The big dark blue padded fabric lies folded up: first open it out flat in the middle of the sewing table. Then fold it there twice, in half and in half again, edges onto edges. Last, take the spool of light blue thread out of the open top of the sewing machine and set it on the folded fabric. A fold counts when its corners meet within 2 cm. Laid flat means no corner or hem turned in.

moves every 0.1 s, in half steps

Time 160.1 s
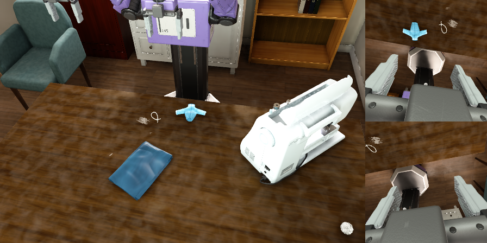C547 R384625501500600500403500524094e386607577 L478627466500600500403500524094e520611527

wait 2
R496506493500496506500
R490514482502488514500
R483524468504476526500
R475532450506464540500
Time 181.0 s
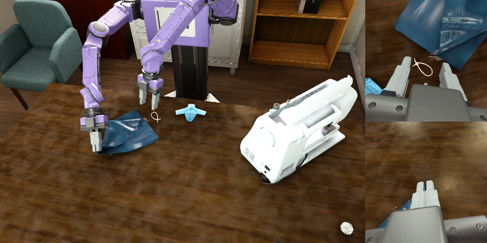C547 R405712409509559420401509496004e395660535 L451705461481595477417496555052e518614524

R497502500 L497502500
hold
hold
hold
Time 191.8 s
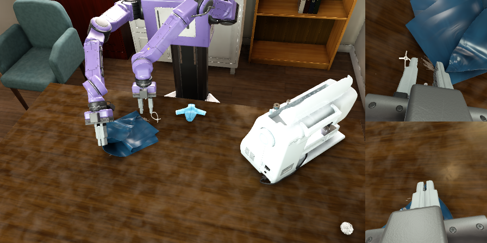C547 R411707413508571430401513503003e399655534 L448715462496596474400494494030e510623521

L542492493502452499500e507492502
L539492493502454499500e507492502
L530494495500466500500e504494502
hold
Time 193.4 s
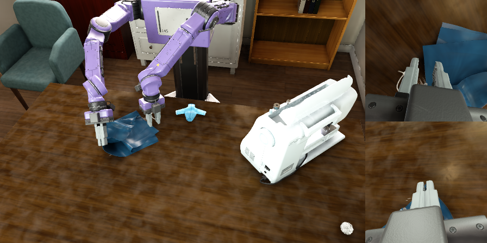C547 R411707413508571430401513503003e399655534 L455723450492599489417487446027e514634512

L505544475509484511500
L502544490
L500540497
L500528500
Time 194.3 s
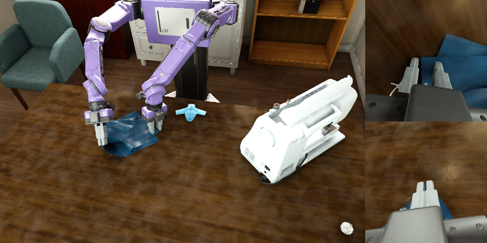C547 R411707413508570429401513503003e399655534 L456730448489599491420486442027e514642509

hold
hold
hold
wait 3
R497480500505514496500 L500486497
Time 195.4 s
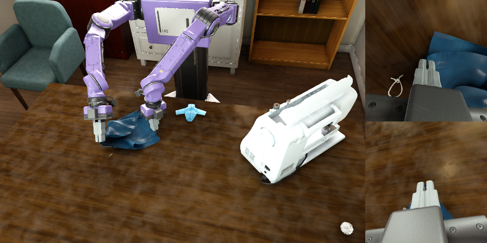C547 R410701414499572431403518519003e401649534 L456723446489599489420485441002e515639510

R467436520506550482500 L516420473473486502500e517430525
R467438520506548482500 L522420468467484502500
R467438520504548480500 L527420466463482503500
R470438521503546479500 L527420466462480501500
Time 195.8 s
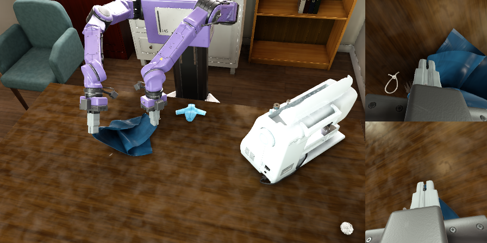C547 R405691416489575435413525543003e402642536 L459711442490596474425476438002e516628514

R472440519500546476500 L527420466460480503500
R473440518496544471500 L527420466462480501500
R475440517495542470500 L528418465463480503500
R476442515494540468500 L530414461469480511500
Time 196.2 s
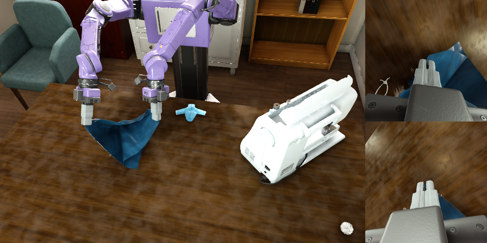C547 R401682419485576437430536561003e402637537 L463700437493589455432463437002e515619522

R476440515492540467500 L531410457476480518500
R476440515491540468500 L532408451483480526500
R476440515491540468500 L534406447486480530500
R476442515491540468500 L535404446488482535500
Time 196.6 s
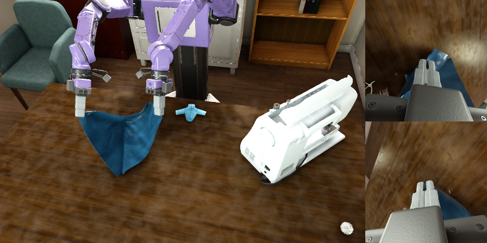C547 R397674421485577438451549572003e401633540 L467686430489582444443449435002e518613526

R476442515491538468500e486478517 L534402444489482536500e556478494
R476442515484536469500e477472525 L535402446489482536500e556482491
R476446515477534470500 L535404443488482535500
R476448515472532471500 L537406442485482532500
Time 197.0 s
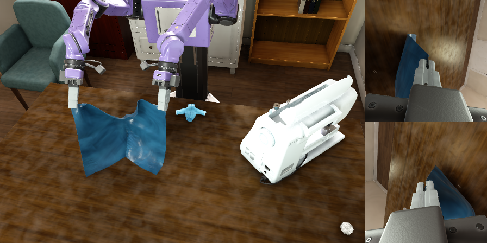C547 R394665423485575435474560576003e399628543 L472672422480576438460436434002e526610526

R475450517470532471500 L539408438484482530500
R476450515468530472500 L539408435482482528500
R475450517468530472500 L542410432480482528500
R476450515469530474500 L542412432480484528500
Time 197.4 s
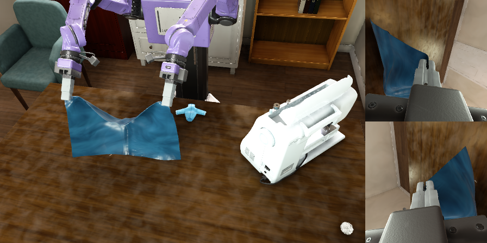C547 R390658426484566427496574567003e394622550 L478658413476567430476426437002e530610525

R475450517471530475500 L542416435480484525500
R482462513479522481500 L530436453484488519500
R489478509487514488500 L520462472
hold
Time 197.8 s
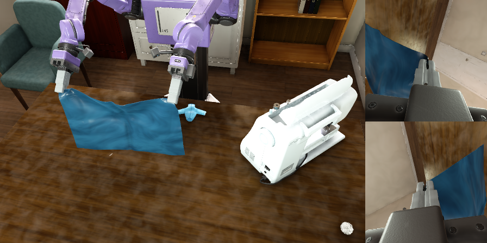C547 R387651428481558421512581557003e394616555 L484648405474558423489419443002e533610523

hold
hold
hold
hold
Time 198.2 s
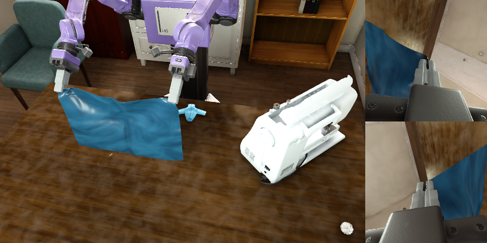C547 R386651428481558421514582556003e394616555 L484647404474557422489418443002e533610523

hold
hold
hold
hold
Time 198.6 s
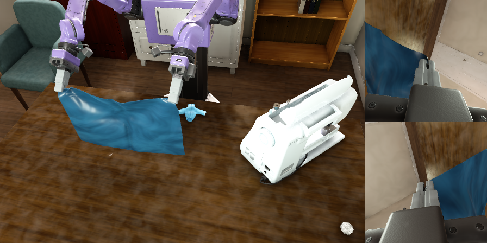C547 R387651428481558421514582556003e394616555 L484647404474557422489418443002e533610523

hold
hold
hold
hold
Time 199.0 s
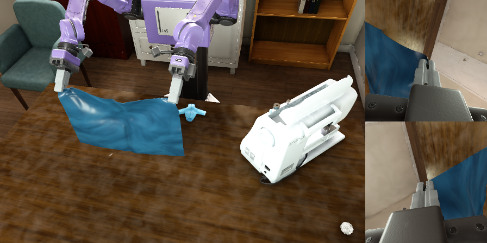C547 R387651428481558421514582556003e394616555 L484647404474557422489418443002e533610523

hold
hold
hold
hold
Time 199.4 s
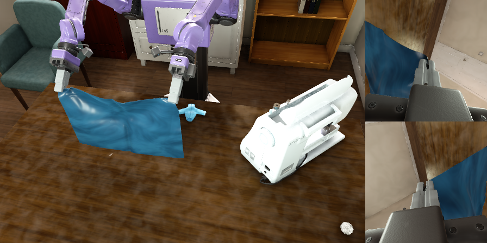C547 R387651428481558421514582556003e394616555 L484647404474557422489418443002e533610523

hold
hold
hold
hold
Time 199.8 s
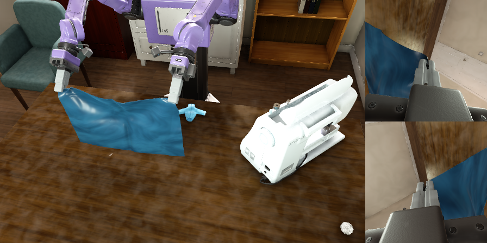C547 R387651428481558421514582556003e394616555 L484647404474557422489418443002e533610523

hold
hold
hold
hold
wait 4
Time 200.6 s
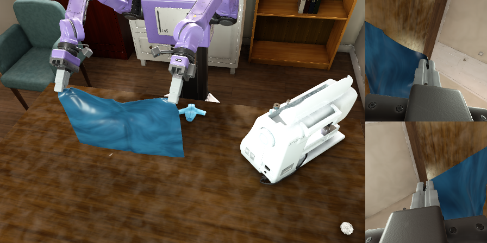C547 R387651428481558421514582556003e394616555 L484647404474557422489418443002e533610523

R489502457485500505500 L490500461485500507500
R479504415472500508500e520550443 L481500424471500512500
R469508376459500511500e532582414 L473504389458500515500
R466514360455500512500 L468508371452500518500
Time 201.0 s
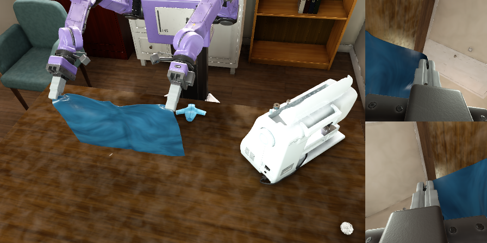C547 R384652416479547414511588545003e396621549 L482647394471546416494411454002e530615519

R472528379461500510500 L466510376452500518500
R479544412471500506500 L468518396458500515500
R493574461491500502500 L484552445481500506500
R501602504509500498500 L497594497509500495500
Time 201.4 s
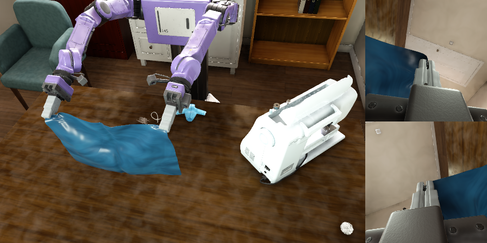C547 R381659403477535409509594534003e402637538 L478652379469528409499404470002e525634508

R510622542526500493500 L511622541531500487500
R515626569535500491500e473466526 L518634569542500485500
R519624586543500489500e465464533 L522634587547500484500
R523624594548500488500 L524634595549500484500e521450521
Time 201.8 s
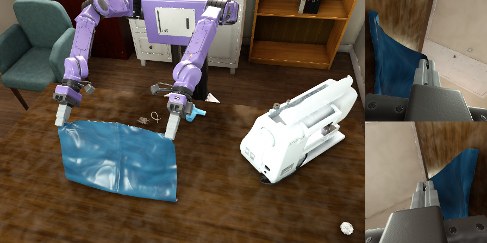C547 R383678413479551416512586549003e399633540 L480671388472547417493412453002e525630510

R527620596549500487500 L527632601551500482500e523456520
R527616598550500488500 L528628606551500482500e523466514
R527608596552500487500 L526620607551500482500
R526598594552498487500 L525612605551500482500
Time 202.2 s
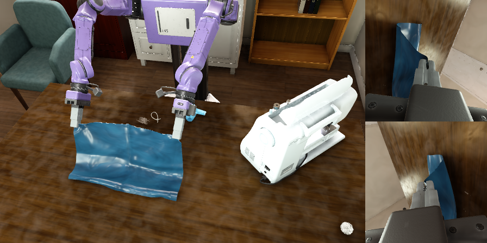C547 R386695427483571432517570569003e394630544 L484690403477569431486428432002e528623513

R524592593552500487500 L525606605552500481500
R526588591551498485500 L526602604552500481500
R525588590551500485500 L525598602552500481500
R525586587552500487500e482530494 L525596600554500483500
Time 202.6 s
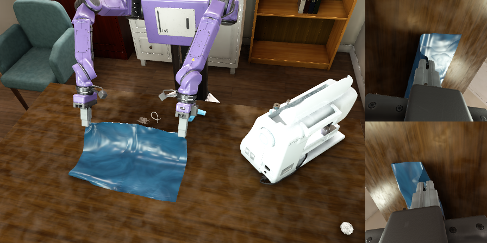C547 R390708440488587452521549584003e391632545 L487705419484586452481449416002e530622514

R522582581552500487500e488536489 L523594594554502483500
R520578575552500487500 L522590587554502483500
R519574571551498485500 L520586581552500481500
R519570571549500487500 L521580580551500482500
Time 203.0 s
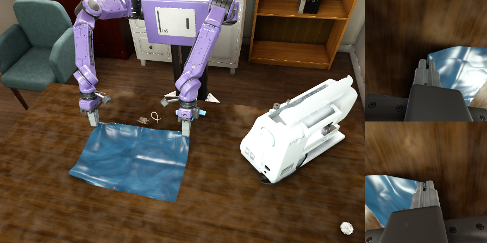C547 R392720452494597477523524594003e389637543 L491719432492597477477476406002e530626511

R519562571548500488500 L520572581548500482500
R519554571543500489500 L519560576542500485500
R516538555532500491500 L514540559531500489500
L509522535519500494500
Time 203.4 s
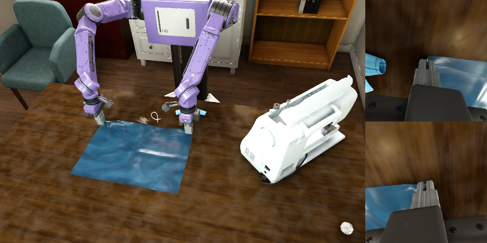C547 R395728461499600497524503597003e390642541 L493728442499600497476497403002e529631508

R503508516
hold
hold
hold
R500500500500500500533 L501500502500500500534
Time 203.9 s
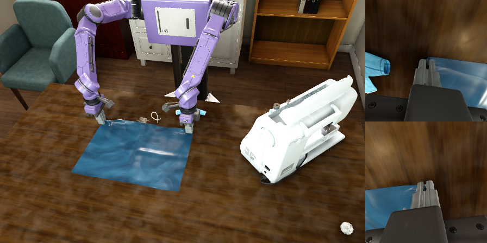C547 R395728462500600499524500597003e390643541 L493728443500600500476500403002e529632508

hold
hold
L500500500
hold
hold
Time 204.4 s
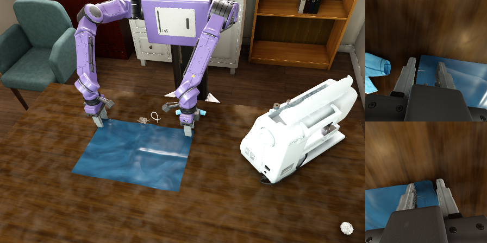C547 R395728462500600499524500597036e390643541 L494728443500600500476500403036e529632508

R501478504 L501478504e508488503
R502456509 L502456509e512472511
R503436516 L505434515e519456518
R504430520 L504430520
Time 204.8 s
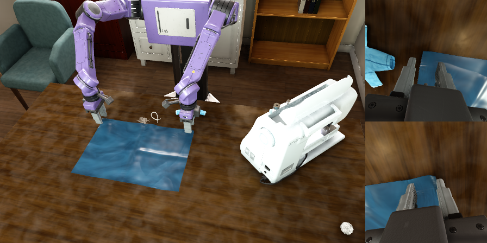C547 R395723464500600499524501597036e390640542 L494722445500600500476500403036e530629509

R504446517 L504446517
hold
L501488504502500499500
hold
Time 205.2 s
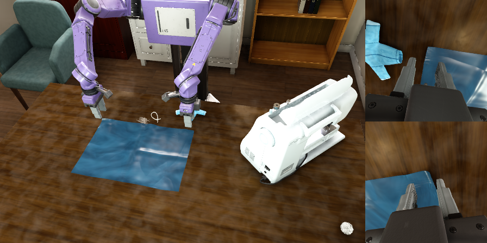C547 R396717465500600499524501597036e389635545 L494717446500600500476500403036e532624511

hold
hold
hold
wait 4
R507532499496498501500e493512498 L499532490494498502500
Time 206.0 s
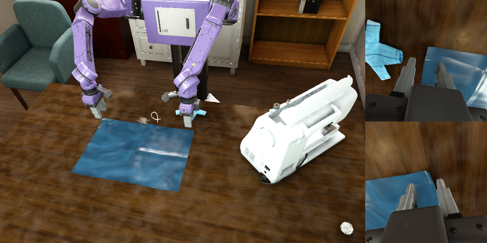C547 R396717465500600499524501597036e389635545 L494717446500600500476500403036e532624511

R513562500491496502500e492518497 L498560483490496504500
R513574500491494502500e492524494 L497574481
R509564498e498520494 L497564487493498501500
R504548499496498501500e498518494 L499548493
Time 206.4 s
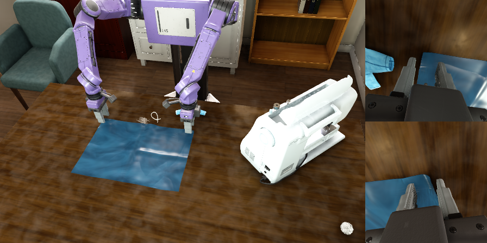C547 R397726465499600496522504597036e388638544 L494726444499600496478496403036e530628509

R503534500 L500536500
R501524502 L500524500
hold
hold
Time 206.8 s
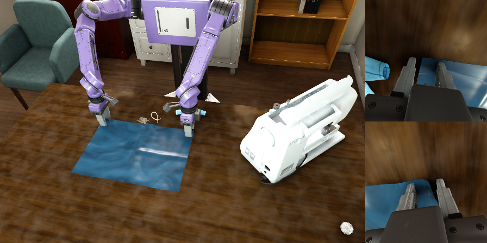C547 R398730465499600495522505597036e388640543 L494730444499600495478495403036e529631508

hold
hold
R500506500500500500464 L500506500500500500464
hold
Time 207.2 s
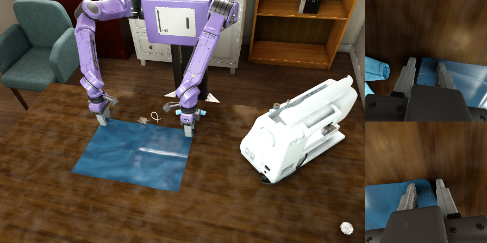C547 R398730465499600495522506597019e388640543 L494730444499600495478495403032e529631508

hold
L500506500
hold
hold
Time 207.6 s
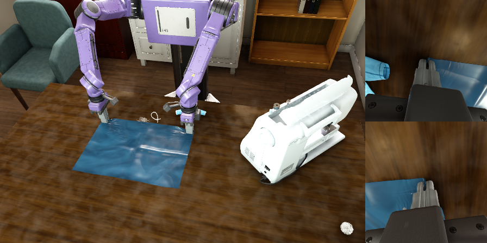C547 R398730465499600494522506597002e388639543 L494730444499600494478494403002e529630508

R500472497507500499500 L497468497504500499500
R500434494509500498500 L496430493509500498500
R502398493509500498500 L495394491
R500376494504500499500e507458518 L496374495504500499500
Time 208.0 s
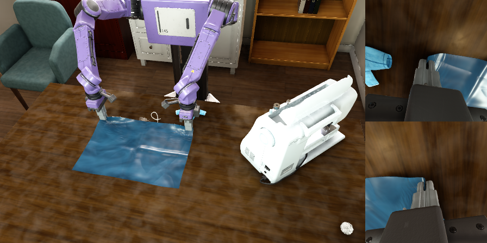C547 R398721464500600497522503598002e389637544 L493721443500600497478497402002e530628509

R502366499496500501500e499448527 L500366500496500501500
R500370497490500504500e496444535 L500370500490500504500
R497392484481500506500 L497392484481500506500
R491418463472500508500 L491418463473500505500
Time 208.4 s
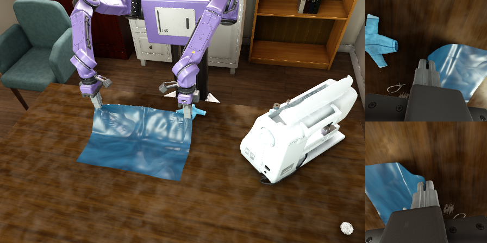C547 R398702463498600492522509597002e389629548 L493702442498600492478491403002e532619515

R486454435463500509500 L485454434463500509500e500484513
R481480416457500511500 L481480416458500510500e494500502
R483496428464500507500 L483496428464500507500e495506497
L489500454476500505500e496504498
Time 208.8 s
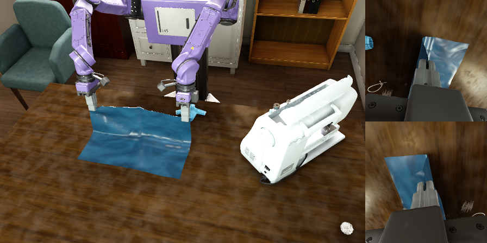C547 R395699452494596473521528594002e389627549 L491698431494596473479473406002e532618516

L494500478e497502500
Le498500501
hold
hold
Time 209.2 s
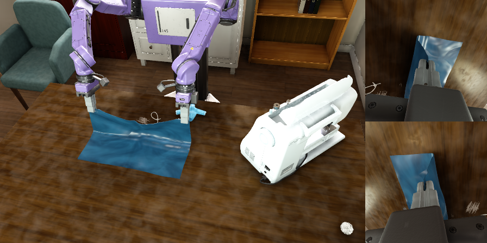C547 R395698451493595470521531593002e389628549 L490698430493595470479469407002e531618516

hold
hold
R500500500
hold
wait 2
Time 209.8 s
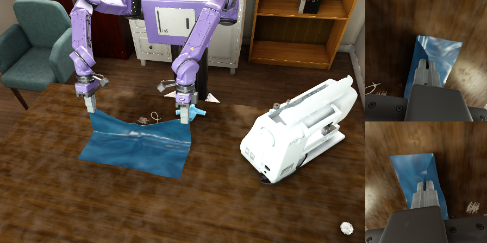C547 R395699451494595470521531593002e389628549 L490698430493595470479469407002e531618516

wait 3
R491518481503502500500 L489518475503502500500
R483536462504504499500 L478536447506504498500
R476554442504506499500 L470552423507506499500
R473562429500506500500 L468560411503508500500
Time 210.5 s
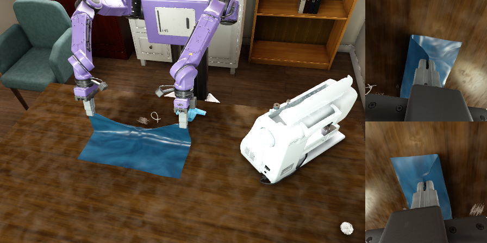C547 R393702447493596472523529593002e391633544 L488702424494596472478471407002e529626511

R472560421490504504500 L469558413488506505500
R475552419475502508500 L472552416472504508500
R476548417465502509500 L475546416459502511500
R476548415459500511500 L476546415452500512500
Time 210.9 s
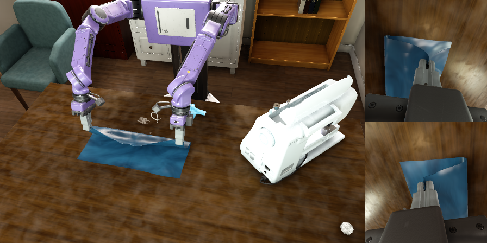C547 R389711435491593465524536590002e397644537 L484710411490593465476464410002e524642505

R478552419458500513500 L478550419451500513500
R481556426458500513500 L478556426451500513500
R483556438459500511500 L483558435451500513500
R487554448464500510500 L483556443454500514500
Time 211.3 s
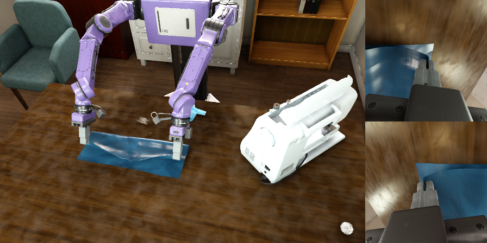C547 R386719424486584447522555581002e399652534 L481719400485581444479442421002e522649504

R491552463470500508500e502542493 L487556458461500510500
R493548474477500507500e503534497 L491552471470500508500
R497534487 L494538484
R498520494491498502500 L498520494
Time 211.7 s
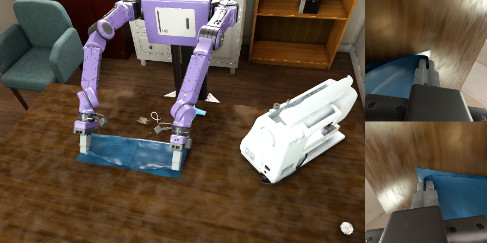C547 R385727419483575437519566573002e400657533 L479727394482570431482428433002e519655504

hold
hold
hold
hold
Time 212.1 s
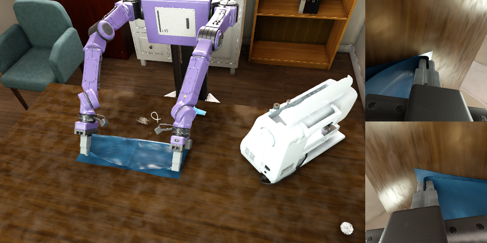C547 R385728419483574435519567572002e400658533 L479727394482568429483427434002e518656504

R500502500500500500518 L500502500500502500518
hold
hold
hold
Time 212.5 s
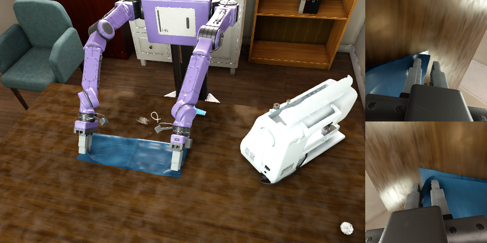C547 R385726419483574435519568571020e400658533 L479726394481567429482426435019e518655504

hold
hold
R502486506509500498500 L501500502506498498500
R503466513516498497500 L502486506510498496500
R504458517518488503500 L504474510513500497500
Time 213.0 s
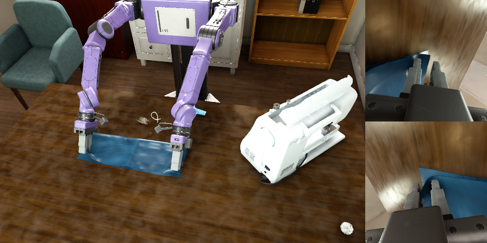C547 R385726420483576437519565573020e399656533 L479726395482569430482427434020e518655504

R503460516516476513500 L503460516515502495500
R505474515514466519500 L500452521512508492500
R502486511512458524500 L494452526511514488500
R501494510512456526500 L489458528509520487500
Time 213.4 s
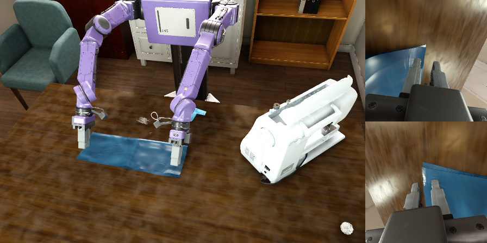C547 R386720422486579441503560580020e397653535 L480720397482574435478432430020e520649505

R501496510512454526500 L488460532510522484500
R501494510512454526500 L486458533510524484500
R501492510511454525500 L488458535510524484500
R499494511511454525500 L488458532510524484500
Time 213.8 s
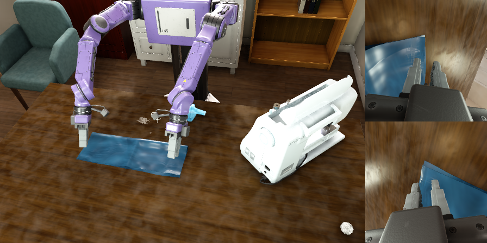C547 R386720423489581443476554581020e395653536 L478714402481578441464438430020e522642506

R501496510511454528500 L486460533510524484500
R499496511511454528500 L488458532510524484500
R501494510511452528500 L486460533508524482500e512476505
R499494511512454526500 L488458532508524482500
